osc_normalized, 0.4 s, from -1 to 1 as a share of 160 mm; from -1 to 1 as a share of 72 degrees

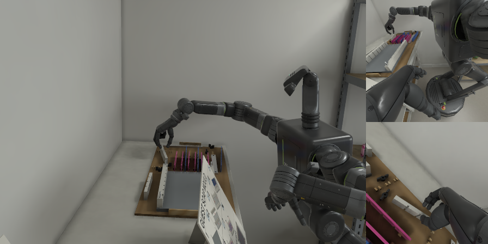R 528 -492 76, 0 0 -100, 100 2 0, 21, tips 15 29 124, 24 65 125, 6 64 125, -10 40 66, -21 39 59. L 209 258 96, -49 -8 -87, -15 99 0, 96, tips 15 12 123, 21 -106 124, 4 -106 125, -13 -107 122, -28 -104 102. Base. Camera 740 1249 659, -17 -95 -25, -99 16 4

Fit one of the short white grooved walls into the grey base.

[-0.005, 0.002, -0.111, 0.000, 0.000, 0.000, 0.56, 0.000, 0.000, 0.000, 0.000, 0.000, 0.000, 0.000, 0.000, 0.000, 0.000, 0.000, 0.000, 0.000, 0.000, 0.000, 0.000, 0.000, 0.000, 0.000, 0.000, 0.000, -1.00, 0.000, 0.000, 0.000, 0.000, 0.000, 0.000, 0.000, 0.000, 0.000, 0.000, 0.000, 0.000, 0.000, 0.000, 0.000, 0.000, 0.000, 0.000]
